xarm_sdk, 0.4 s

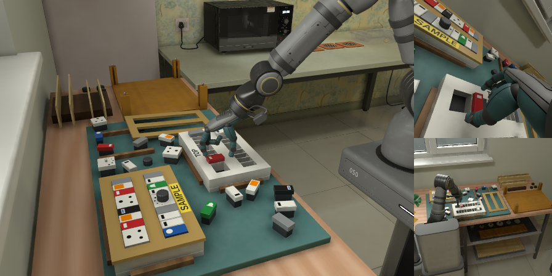R 460 -206 888, 0 1 -100, 88 -47 -1, 34, tips 13 7 104, 13 71 105, 5 36 62. Base. Camera 755 488 1321, -32 -83 -46, -93 36 0
arm.set_servo_cartesian([459.6, -206.2, 888.1, -179.5, -0.3, 61.8])
arm.set_gripper_position(355)
arm.move_thumb(12.8, 7.3, 104.3)
arm.move_index(13.2, 70.9, 105.2)
arm.move_middle(5.2, 36.2, 62.3)
base.move(0.0, 0.0, 0.0)

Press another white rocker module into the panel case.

arm.set_servo_cartesian([462.2, -185.0, 892.9, -180.1, 0.0, 41.4])
arm.set_gripper_position(357)
arm.move_thumb(12.9, 7.8, 104.3)
arm.move_index(13.3, 71.2, 105.2)
arm.move_middle(4.8, 36.4, 61.6)
